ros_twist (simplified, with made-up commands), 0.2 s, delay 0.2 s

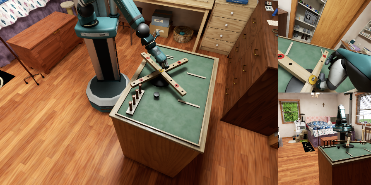R 484 526 139, -6 23 -97, 83 55 8, 20, tips 16 23 107, 17 71 108, 6 43 74. Base. Camera 1163 405 767, -61 -2 -79, -2 100 -1

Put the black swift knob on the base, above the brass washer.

twist: {linear: {x: 0.000, y: 0.000, z: 0.000}, angular: {x: 0.00, y: 0.00, z: 0.00}}
gripper: {position: 0.020}
thumb: {thumb_x: 0.000, thumb_y: 0.000, thumb_z: 0.000}
index: {index_x: 0.000, index_y: 0.000, index_z: 0.000}
middle: {middle_x: 0.000, middle_y: 0.000, middle_z: 0.000}
cmd_vel: {linear: {x: 0.256, y: 0.000}, angular: {z: 0.00}}
